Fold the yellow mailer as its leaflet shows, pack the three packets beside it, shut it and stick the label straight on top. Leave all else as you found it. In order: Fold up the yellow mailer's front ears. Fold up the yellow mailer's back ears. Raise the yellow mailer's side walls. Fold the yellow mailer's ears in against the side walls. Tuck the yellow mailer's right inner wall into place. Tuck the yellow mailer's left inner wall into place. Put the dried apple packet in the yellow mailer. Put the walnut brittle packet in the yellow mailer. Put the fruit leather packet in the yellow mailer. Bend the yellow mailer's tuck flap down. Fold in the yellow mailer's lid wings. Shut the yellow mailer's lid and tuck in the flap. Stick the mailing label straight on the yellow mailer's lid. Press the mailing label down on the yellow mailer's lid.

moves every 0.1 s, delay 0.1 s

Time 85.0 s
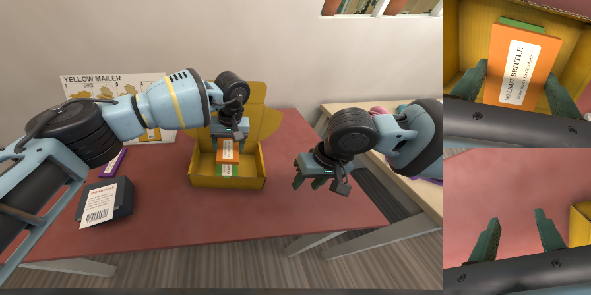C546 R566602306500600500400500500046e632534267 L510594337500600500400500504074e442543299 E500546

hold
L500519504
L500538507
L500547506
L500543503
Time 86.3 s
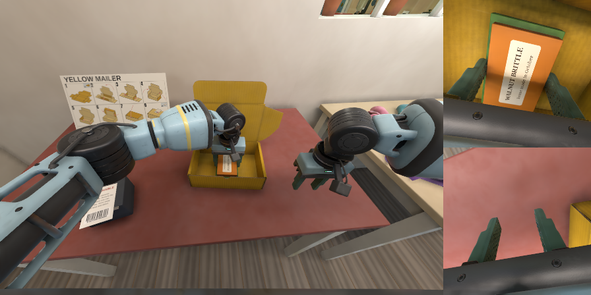C546 R566602306500600500400500500046e632534267 L510616339500600500400500504084e445555299 E500546

hold
hold
hold
L492476500500498500487
L482454499500495500500
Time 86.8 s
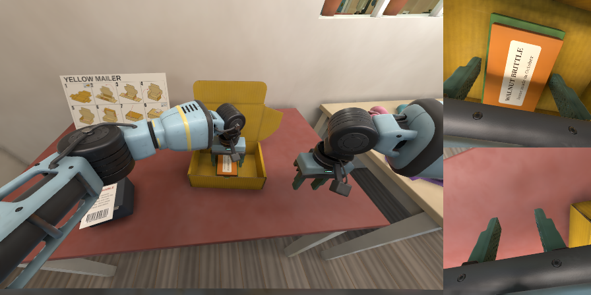C546 R566602306500600500400500500046e632534267 L510616339500600500400500504092e445555298 E500546

L470449499500495500500
R500500500 L461458498499496500500
L452471499500497500500
L445483498500498500500
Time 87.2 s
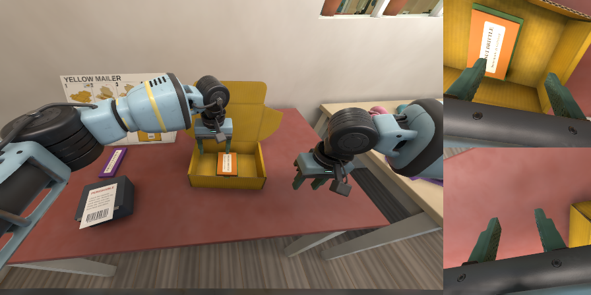C546 R566602306500600500400500500046e632534267 L498597339500600500400500498079e432545299 E500546

L441490498
L441491498499499500500
L442491497
L441491498499499501500
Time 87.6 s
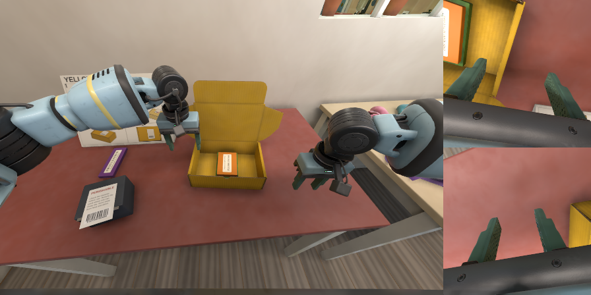C546 R566602306500600500400500500046e632534267 L474591338500600500400500496079e410543294 E500546

L441492498500498501500e459494477
L441493498e461494475
L441496498499499500500
L441500499499499500500
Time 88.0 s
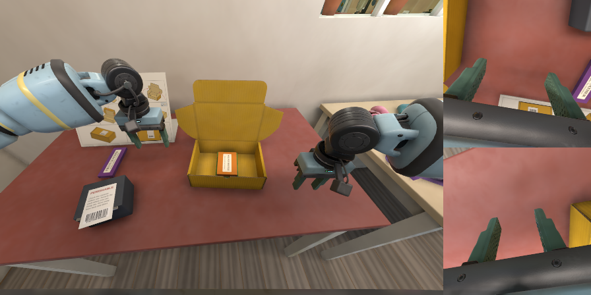C546 R566601306500600500400500500046e632533267 L445587337500600501400500494079e392540284 E500546

L441504501500498500500
L441507501
L442508501500499501500
L441508501500498501500
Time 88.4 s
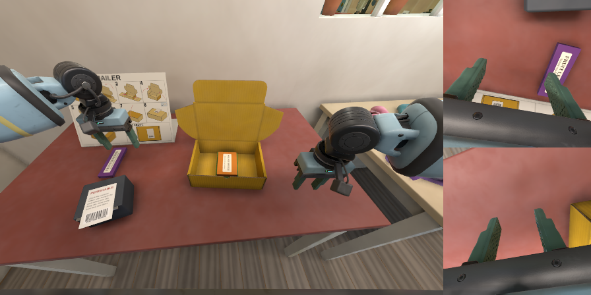C546 R566601306500600500400500500046e632533267 L419589337500600500400500492079e380542273 E500546

L441508501500498500500e484501480
L445507500e488499485
L466504500
L489501500
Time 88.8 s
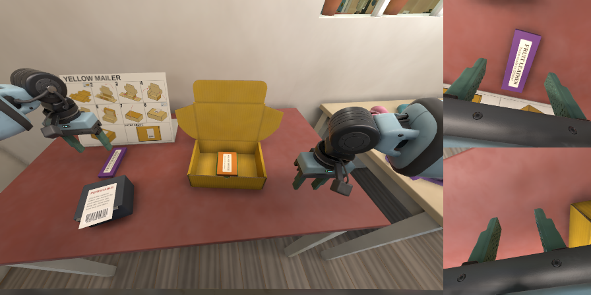C546 R566601306500600500400500500046e632533267 L397592337500600500401500490079e373542264 E500546

hold
hold
hold
hold
hold
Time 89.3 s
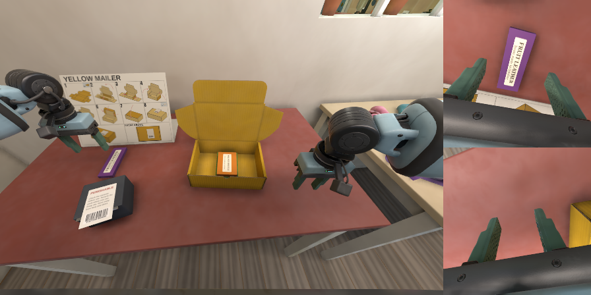C546 R566601306500600500400500500046e632533267 L394592337500600500401500490079e372542263 E500546

R499499500
hold
hold
hold
L499516508
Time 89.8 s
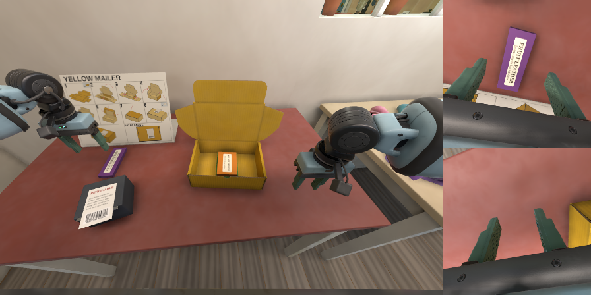C546 R566601306500600500400500500046e632533267 L394592337500600500401500490079e372542263 E500546

L498532516500501500500
L497539519
L497538518500501500500
L498538513500501500500
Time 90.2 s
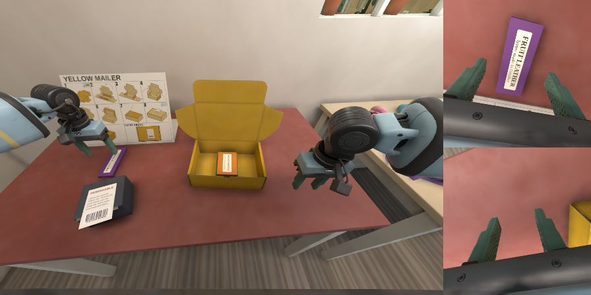C546 R566601306500600500400500500046e632533267 L393603343500600500400500491079e375546268 E500546

L499538509
L499529505
L500518502500501501483
L500509500
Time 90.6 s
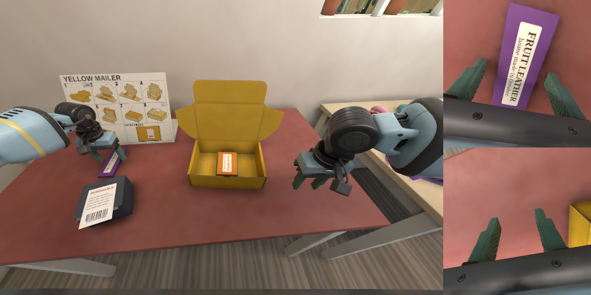C546 R566601306500600500400500500046e632533267 L393619347500600500400500491079e380553272 E500546

L500505500501500500500
hold
hold
hold
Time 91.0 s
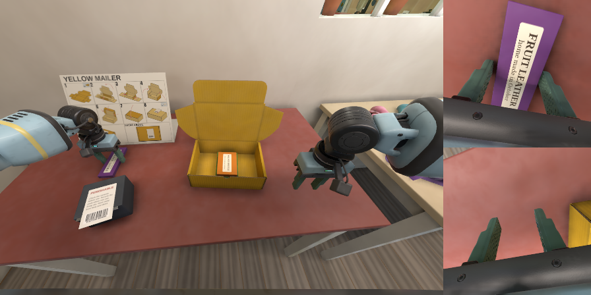C546 R566601306500600500400500500046e632533267 L393621347500600500400500492062e380554272 E500546

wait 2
L500500500500500500497
hold
L500500500500500500497
hold
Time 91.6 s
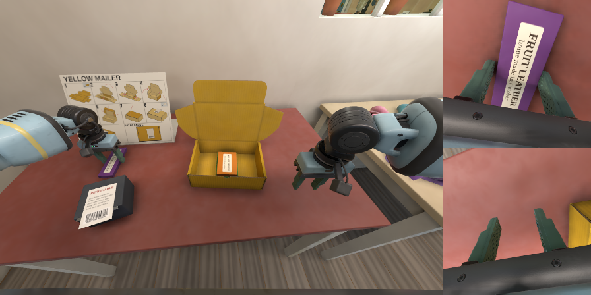C546 R566601306500600500400500500046e632533267 L393621347500600500400500492056e380554272 E500546

L500500500500500500497
hold
hold
L500500500500500500497
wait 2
L522488501500489500500
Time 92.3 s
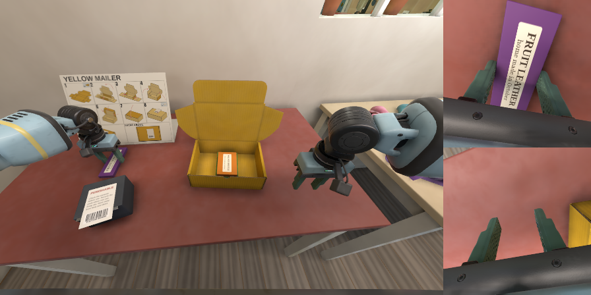C546 R566601306500600500400500500046e632533267 L393621347500600500400500492054e380554272 E500546

L543476502500478500500
L553470503500473500500e511487513
L553471501500473500500
L553474497500476500500
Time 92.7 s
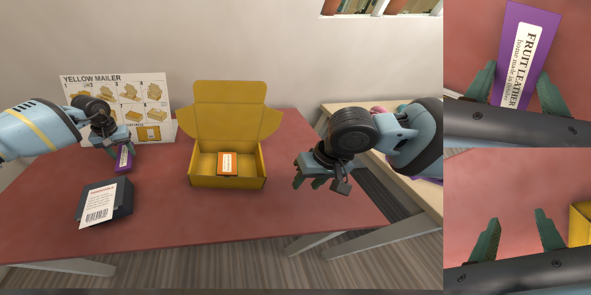C546 R566601306500600500400500500046e632534267 L410611348500600500408500461054e382551275 E500546

L552477493500480500500
L552478489500485500500
L552480484500490500500
L553481481500491500500
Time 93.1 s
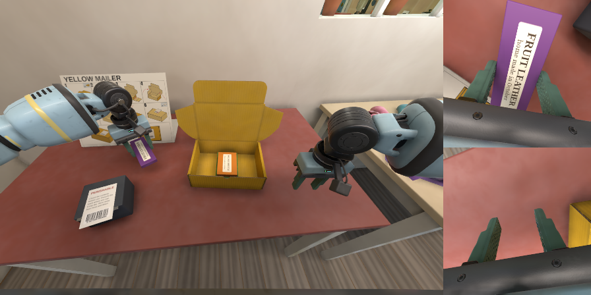C546 R566601306500600500400500500046e632533267 L433601344499600500421500439054e388548280 E500546

L552482481500491499500e517491513
L553482481500492499500
L553482481500492500500
L554485483500492500500
